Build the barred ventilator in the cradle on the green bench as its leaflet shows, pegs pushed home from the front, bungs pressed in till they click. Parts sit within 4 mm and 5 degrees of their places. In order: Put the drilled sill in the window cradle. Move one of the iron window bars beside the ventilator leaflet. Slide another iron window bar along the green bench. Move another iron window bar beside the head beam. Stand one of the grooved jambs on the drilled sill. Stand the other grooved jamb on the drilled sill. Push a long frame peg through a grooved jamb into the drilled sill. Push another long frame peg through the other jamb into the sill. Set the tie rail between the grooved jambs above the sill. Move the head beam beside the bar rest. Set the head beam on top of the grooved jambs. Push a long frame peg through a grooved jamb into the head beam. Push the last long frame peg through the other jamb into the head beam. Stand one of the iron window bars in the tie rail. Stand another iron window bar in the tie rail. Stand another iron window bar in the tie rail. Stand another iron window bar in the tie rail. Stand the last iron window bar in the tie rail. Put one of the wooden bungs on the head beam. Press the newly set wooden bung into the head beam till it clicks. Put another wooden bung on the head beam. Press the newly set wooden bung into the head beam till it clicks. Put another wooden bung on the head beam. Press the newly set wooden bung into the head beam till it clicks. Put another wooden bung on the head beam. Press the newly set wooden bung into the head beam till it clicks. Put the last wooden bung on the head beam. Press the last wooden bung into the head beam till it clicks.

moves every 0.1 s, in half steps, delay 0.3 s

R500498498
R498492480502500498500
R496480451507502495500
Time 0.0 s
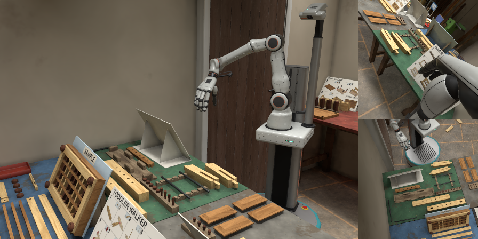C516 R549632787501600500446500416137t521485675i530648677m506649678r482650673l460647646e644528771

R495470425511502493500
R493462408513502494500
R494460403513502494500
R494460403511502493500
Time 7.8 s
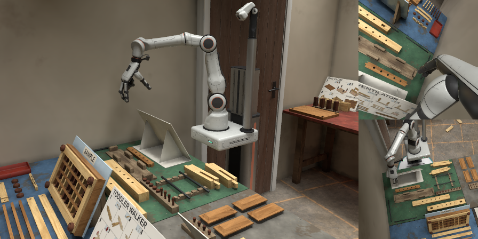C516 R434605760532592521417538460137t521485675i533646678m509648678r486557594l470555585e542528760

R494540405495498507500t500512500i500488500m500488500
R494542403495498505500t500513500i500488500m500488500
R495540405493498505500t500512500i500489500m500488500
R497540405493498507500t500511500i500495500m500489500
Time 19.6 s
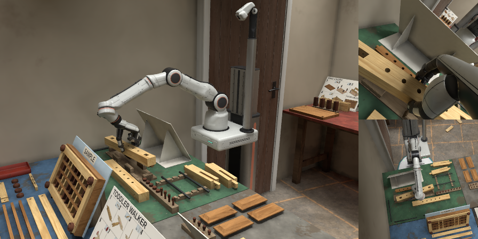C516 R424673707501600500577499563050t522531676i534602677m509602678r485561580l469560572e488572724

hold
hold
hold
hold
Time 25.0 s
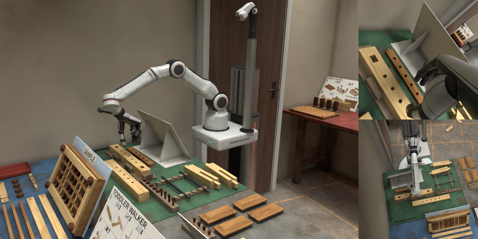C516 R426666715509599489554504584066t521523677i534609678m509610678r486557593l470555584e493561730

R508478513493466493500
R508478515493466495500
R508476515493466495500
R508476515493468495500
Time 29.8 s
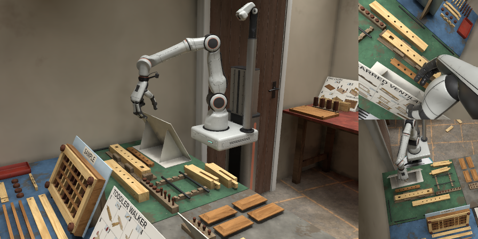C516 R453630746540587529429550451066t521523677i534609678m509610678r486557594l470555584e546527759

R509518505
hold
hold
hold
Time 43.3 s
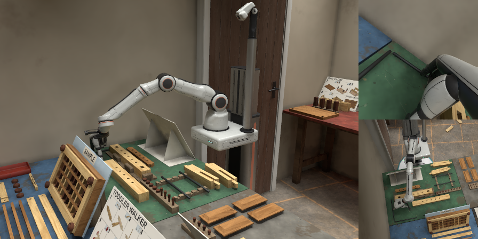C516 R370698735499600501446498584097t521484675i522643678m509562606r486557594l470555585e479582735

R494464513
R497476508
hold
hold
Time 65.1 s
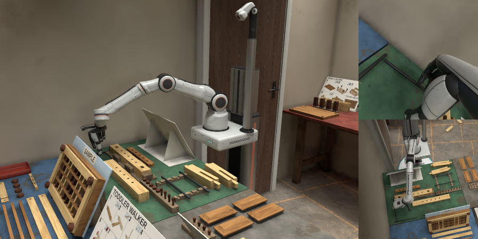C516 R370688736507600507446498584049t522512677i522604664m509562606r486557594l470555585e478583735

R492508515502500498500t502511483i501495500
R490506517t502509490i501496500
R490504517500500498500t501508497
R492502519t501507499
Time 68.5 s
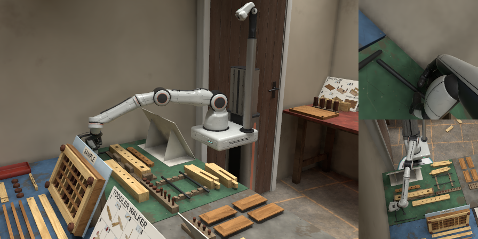C516 R362704750512599510445498584006t525547654i526586657m508562606r486557594l470556585e471604740

hold
R504498500
hold
hold
Rt500503500i501497500
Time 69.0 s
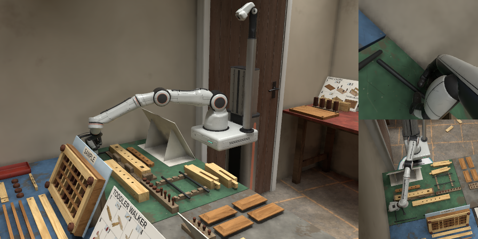C516 R361704750512599510445498584006t525547654i525586657m508562606r486557594l470556585e471604740

Rt500505500i501495500
R502500498i501495500
Rt500503500i501495500
R504500500t500498500i500495500
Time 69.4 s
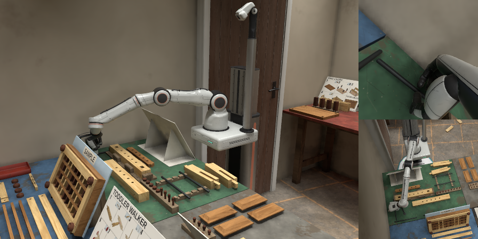C516 R362704750512599510445498584003t525549654i526585657m508562606r486557594l470556585e471604740

Rt500497500i499499500
Rt500502499i499499499m500500499r500500499
Rt500504499i500498499m500500496r500500497l501500497
R502500500t500505499m500499495r500500496l501500496
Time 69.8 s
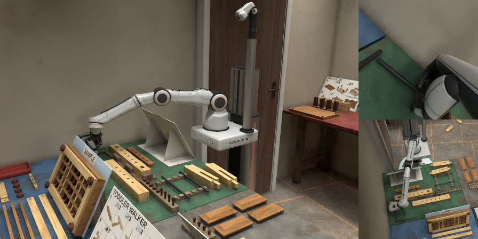C516 R362704750512599510445498584000t524550655i527579657m508562606r486557594l470556585e471604740

Ri500497499m500500495r500500496
Rm500500496r500501497l500501497
Rm500501497r500501497
hold
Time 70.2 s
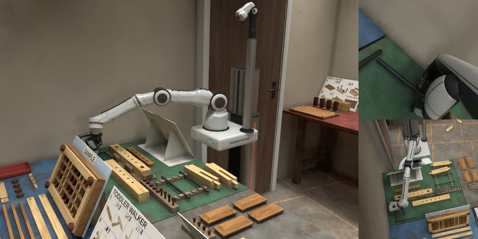C516 R362704750512599510445498584000t524551654i526578656m509561601r486557590l470556581e471604740

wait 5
R502494500
R502488500500502498500
R502482500
R502476500t501505498i501495498m500500499r499501498l500500499
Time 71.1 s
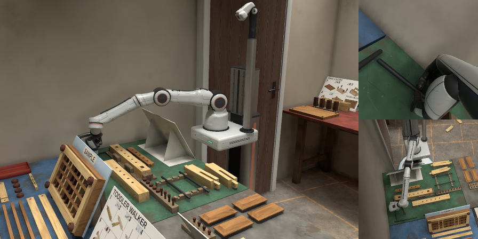C516 R362704750512599510445498584000t524551654i526578656m509562598r486558587l470557579e471604740

R502470500t501506498m500500497r499501497l500501498
R502468500t501507497i501494497m500500496l500501497
R502464500t501508497i501493497r500501497
R502460500t501508496i501492496m500501497l501500498
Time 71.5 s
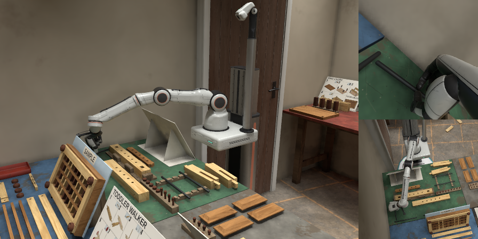C516 R362700750513599510446498584000t524551655i526578657m509562597r486558586l469557578e471603740

R502458500t501509496r500502498l501501498
R502458500i502491495m500501498r500502498l500501498
R502474500
R502488500m500500498r500501498l500500498
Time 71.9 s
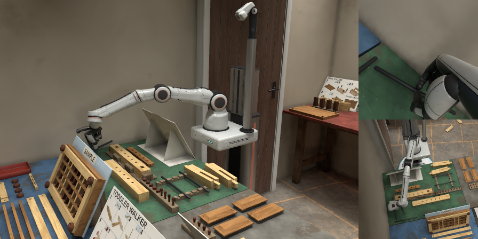C516 R362692750513599510446498584000t524552655i526578657m509563592r486560582l469558575e472597740

hold
hold
R502502502495500507500
R503510504492500513500
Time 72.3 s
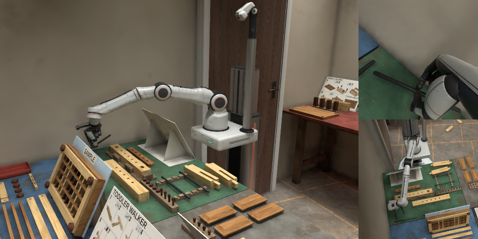C516 R362689750513599510446498584000t525552655i526578657m509564590r486561580l469559573e473596740

R505518507488500519500
R505522505485500520500
R505524505485500522500
R505526505485500522500
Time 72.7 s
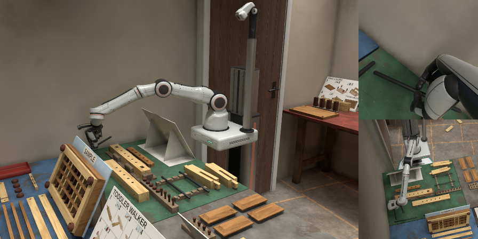C516 R362691750507600506446498584000t525552655i526578657m509563590r486561580l469559572e474591741

R505526505487500523500
R506524503487500521500
R504518500490500517500
R504514500492500513500
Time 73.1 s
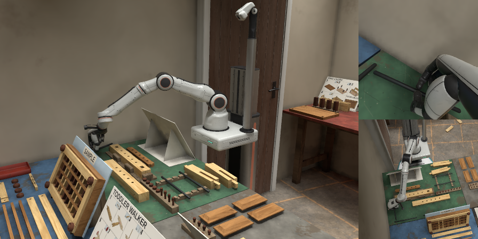C516 R361698750491599495446499584000t525552655i526578657m509563590r486561580l469559572e476581744

R504508500493500509500
R504504502495500505500
R504502502
hold
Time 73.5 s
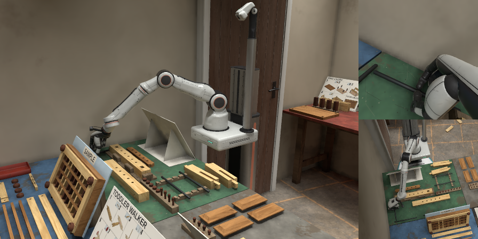C516 R361703750479597488446499584000t525552655i526578657m509563590r486561580l469559572e477578746

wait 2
Rt501507497i501494497
Rt500502499i500498499
Rt500499500i500501500
Rt500498500
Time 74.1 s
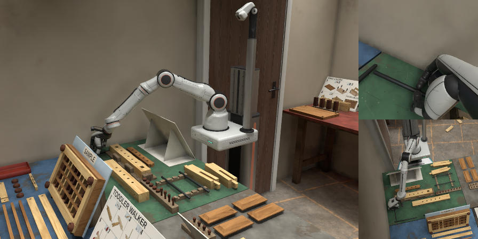C516 R361703750478597487446499584000t525552655i526578657m509563590r486561580l469559572e478578746

Rt500497500i500502500
Rt500497500i500503500
Rt500495500i499507500m500499502r500499502l500499502
Rt500498500m500499508r500500505
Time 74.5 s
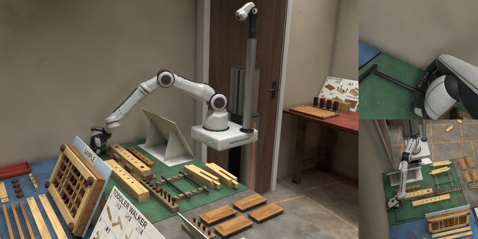C516 R361703750478597487446499584000t525551655i526579657m509563590r486561580l469559572e478578746

Ri499503500m500499508r500499506l501498507
Rm500500509r500499504l501499505
R500498500m500500503r500496506
R496496498502500496500t500501499m500500503r500497505l501498504
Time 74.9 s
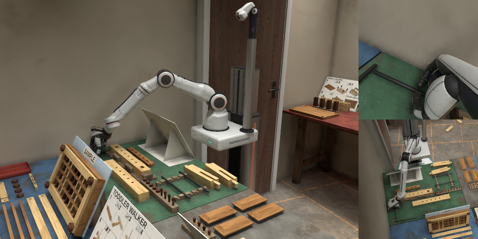C516 R362703750478597487446499584006t524547655i526585657m509562593r486560582l468558574e478578746

R493494493505500493500i500500499m500500503r500498505l501499506
R491494491507500491500r500500503l501499504
R493496491507498491500m500500503r500501502l500500502
Rm500500503
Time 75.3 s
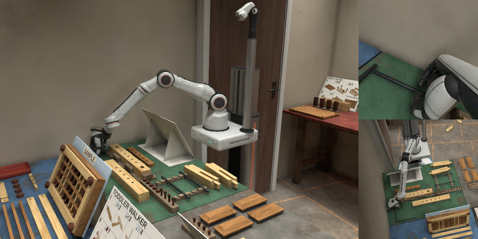C516 R361703750479597488446499584006t524547655i525586657m509562600r486557590l469556580e477579746

R500496498
hold
hold
hold
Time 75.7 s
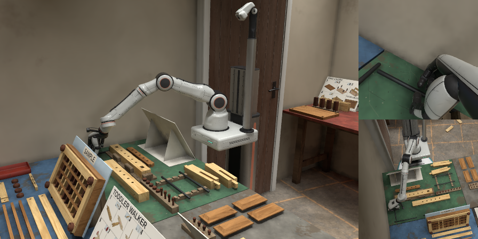C516 R359703749485598492445499584005t524548654i525586656m509562605r486557593l469555584e476582744

R502502500
R500506500
R500506500
R502506502
R502506502502500500500
R502498500500500500500t500500501
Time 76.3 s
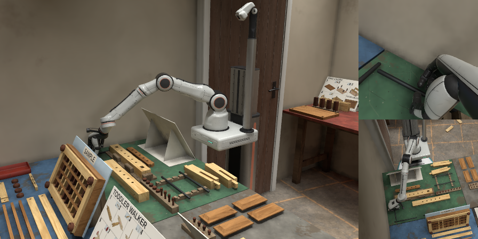C516 R359704749485598492445499584005t524548654i525586656m509562606r486557593l469555584e476583744

hold
hold
hold
Rt500499501
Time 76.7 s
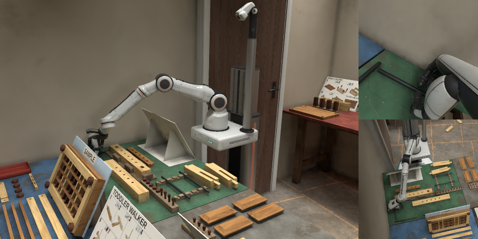C516 R359704749485598492445498584004t525548654i525586656m509562606r486557593l469555584e475584744

R502498500
Rt500500501i500499501
R502500500t500504500i501496500
Ri501495500
Rt499504500i500495500
R502500500t500498500i500495500
Rt500498500i500499500
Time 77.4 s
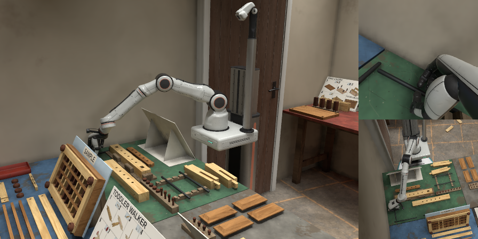C516 R359704749485598492445499584001t525551654i526584657m509562606r486557593l469555584e475583744

Rt500501499i500498498m500500499l501500499
Rt500503499i500498498m500500496r500500497l501501497
Rt500504499i500497499m500499495r500500496l501501496
R502500500m500500495r500500496
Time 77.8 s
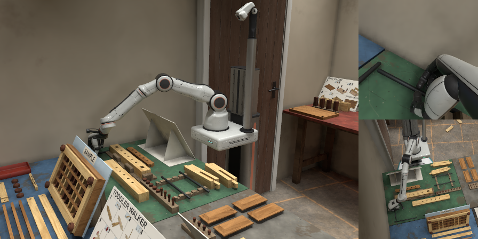C516 R359704749485598492445499584000t525551654i526580656m509562605r486557593l470555584e475584744

Rm500500496r499501497l500501497
Rr499501497
hold
hold
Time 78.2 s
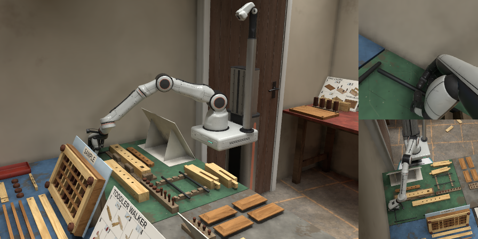C516 R359704749485598492445499584000t525552654i526580656m509562600r486557589l470556580e475584744

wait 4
R502494500
R502490500502502498500
R502484500t500503499i501496498m499501499
R502480500t500504499
R500470500i501496498m500501498r500501498l500500499
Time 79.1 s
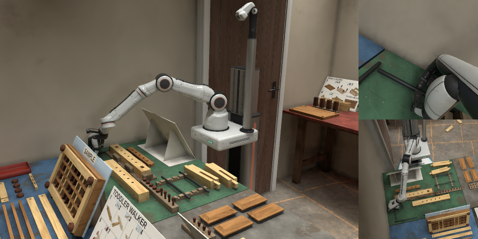C516 R359704749485598492445499584000t525552654i526580656m510562598r486558587l470557579e475583744

R500466500t501505498i501495498m500500498l500500498
R502460500t501506497m500500497r500501497
R502456500t501507497i501494497m500500497l501501498
R502452500t501508497i501493497m500501497r500501497l501501498
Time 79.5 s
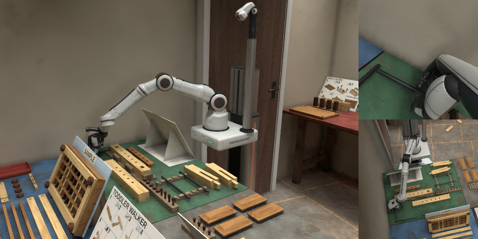C516 R359701749485599493446498584000t524552654i526579656m509563597r486558586l469557578e476582744

R502454498
R502470498t501509496i501491496m500501498r500501497l500501498
hold
Rm500500498r499501498l500501498
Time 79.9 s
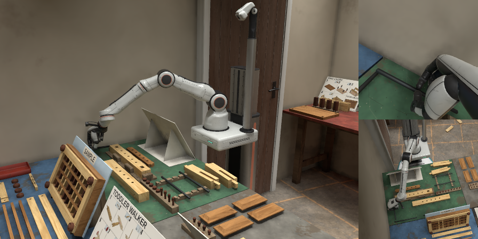C516 R359692749485599493446498584000t524553655i526579657m509563593r486559583l469558575e478577745

hold
R502492500
R502474500
R506456499
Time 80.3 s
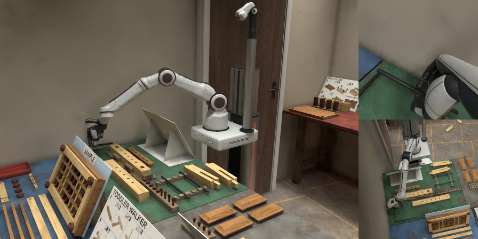C516 R359689748485599493446498584000t524553655i526579658m509564591r486560580l469559573e479575745

R530452484500498500500
R555464462
R573476448
R583484444
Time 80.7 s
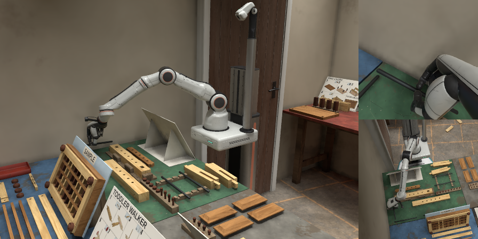C516 R360683748485599493446498584000t524553655i526579658m509564590r485560580l469560573e482569745

R590490442500498498500
R588492442
R587496444500498498500
R589498444500498498500
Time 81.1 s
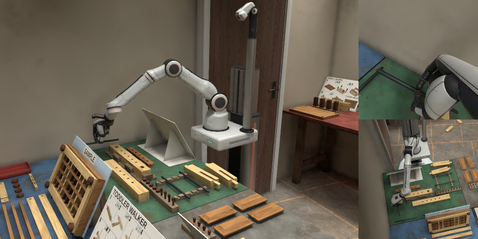C516 R374679738485599493445498584000t524553655i526579658m509564590r485560580l469560573e490560741

R591498449
R591500449500496498500
R591502449
R595502449498496496500
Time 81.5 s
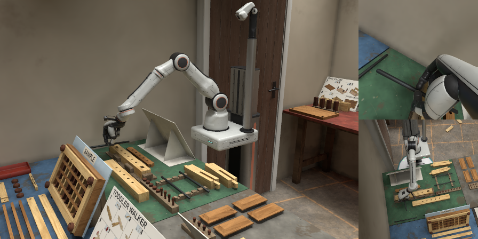C516 R393678726484598493444497583000t524553655i526579658m509564590r485560580l469560573e500551736

R592502453
R594502455498496498500
R596504453
R594504455500496496500
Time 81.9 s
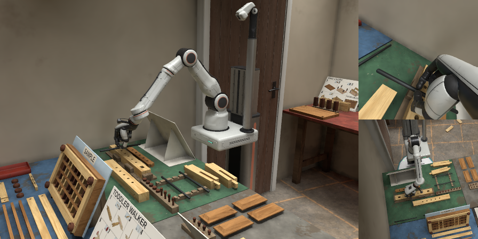C516 R413678714484598493442497581000t524553655i526579658m509564590r485560580l469560573e511545732

R596504455500496496500
R596502457498496498500
R598502460498496498500
R596504459498494496500
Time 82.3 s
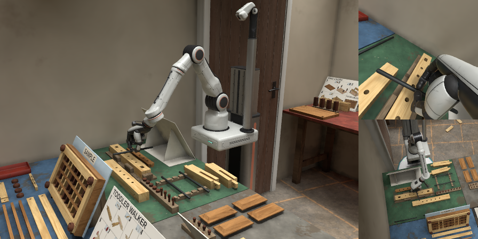C516 R433679704485598492440497580000t524553655i526579658m509564590r485560580l469560573e520540729

R597504461498494496500
R597504463500496498500
R599508468500496498500
R600514472498494496500
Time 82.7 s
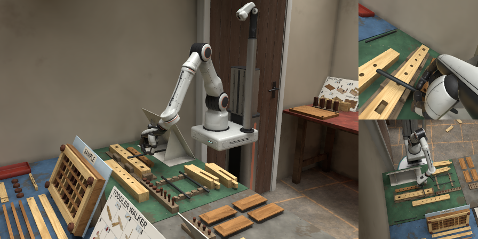C516 R454680695485598492437497578000t524553655i526579658m509564590r485560580l469560573e530537727

R599520482
R594530493501498494500
R564544520503500492500
R531552544503504492500
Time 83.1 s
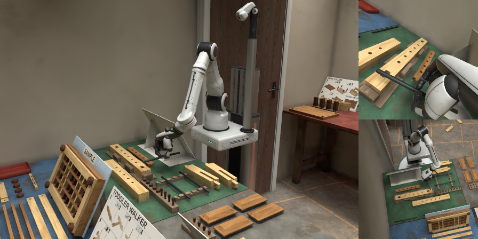C516 R475682687484598491435496576000t524553655i526579658m509564590r485560580l469560573e538536724

R504544553503506492500
R491528543501506494500
R493512525500504496500
hold
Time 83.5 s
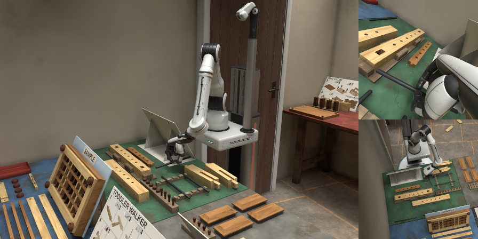C516 R490691691487599493435496576000t524553655i526579658m509564590r485560580l469560573e541538718

hold
hold
R500498502
hold
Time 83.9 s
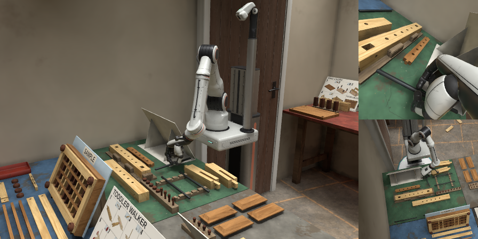C516 R489695696489599494437498578000t524553655i526579658m509564590r485560580l469560573e539539718

R498498502
hold
hold
R500498502
hold
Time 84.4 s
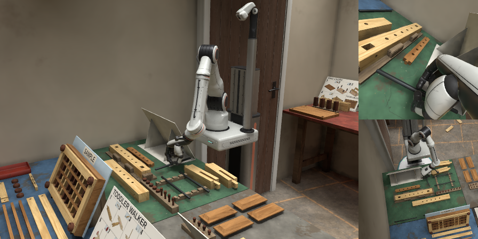C516 R489695696489599494437498578000t524553655i526579658m509564590r485560580l469560573e539539717

hold
R500508502502504496500
R500518500503506494500
R500522500502504496500
R500522502
R500518502
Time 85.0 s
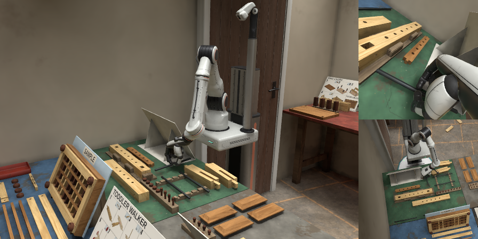C516 R489697696491599496439498579000t524553655i526579658m509564590r485560580l469560573e538540716

R500514502
R500510502
R500506502
hold
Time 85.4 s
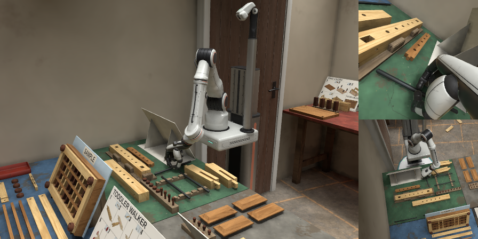C516 R489702696492600497440498580000t524553655i526579658m509564590r485560580l469560573e535544712

hold
Rt501504498i501496497
Rt499500500i500500501
Rt500499500i500501500
Rt500498500i500502500
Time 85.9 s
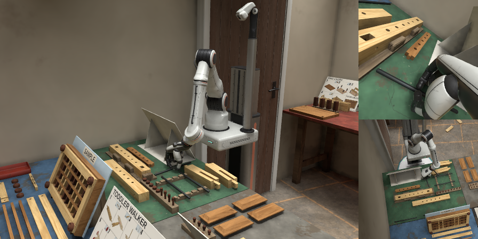C516 R489703696492600497440498580000t524553655i526579658m509564590r485560580l469560573e535545711

Rt500497500i499503500
R500494502t500497500i499503500
R498466500t500496500i499506499m500499506r500499502l501497503
R495438491500498500500m500498510r500497509l500498504
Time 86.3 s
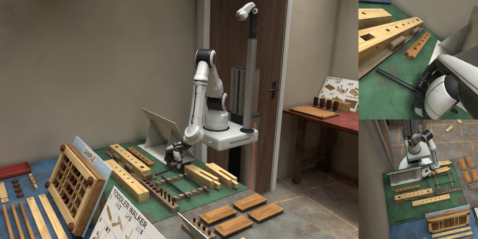C516 R489703696492600497440498580000t524552655i526580658m509564590r485560580l469560573e535545711

R478432467498492498500i500502500m500498510l501498508
R459444441498488496500m500498506r500499504l501499505
R447458425499484494500i500499500m500500503r500500503
R439468420499480494500t501501500m500500503r500500503l501500502
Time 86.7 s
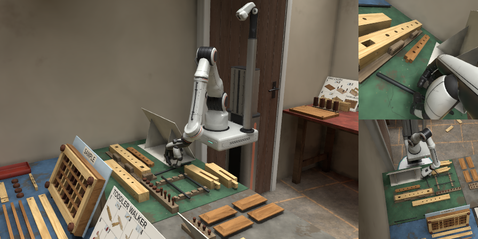C516 R488696695492600496439498579006t524547655i525586657m509562596r485558584l469557575e537541716

R435474422498478496500m500501503
R435476426496476498500r500500503l500500502
R432476427494474497500m500501502r500500503l500500502
R430478431493472495500
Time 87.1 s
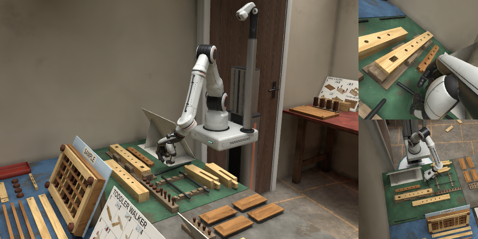C516 R477686680497600495430502571006t524547655i525586657m509561602r485557590l469556581e535540718

R433482441493468495500l501499501
R438484450491466495500l501499501
R445488453489466495500
R447492453488466497500
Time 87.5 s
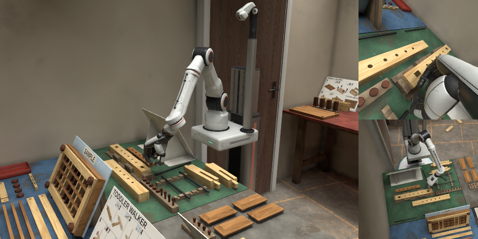C516 R463682663503600493418507557005t525548655i525586657m509561605r486557594l469556584e530543716

R445496453488466497500
R440502448488466497500
R436504444488466499500
R435508442490464501500
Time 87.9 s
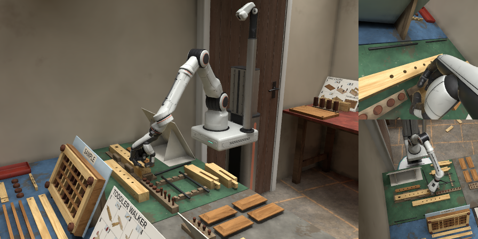C516 R451680652511599488407514533005t525548655i525586657m509561605r486557594l470555584e524545716

R436510444490466503500
R438512444487466505500
R442514447487466506500
R444514449487466508500
